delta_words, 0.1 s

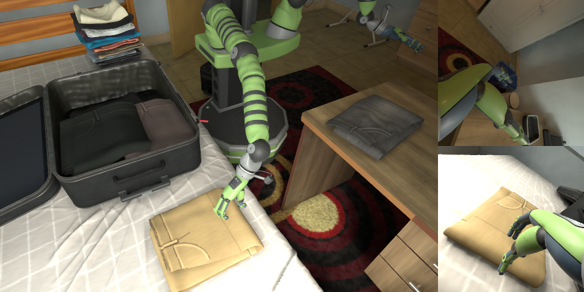R 55 891 560, 5 100 -5, -85 1 -53, 68, tips 15 -1 145, 23 82 144, 6 82 144. L 871 584 1215, 40 11 -91, -81 -43 -40, 118, tips 15 27 141, 23 -110 144, 6 -110 144. Camera 935, 0 71 71, 100 0 0

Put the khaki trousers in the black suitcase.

R left 1 down 24 close 1t500500499i500499500m500498500 L right 0
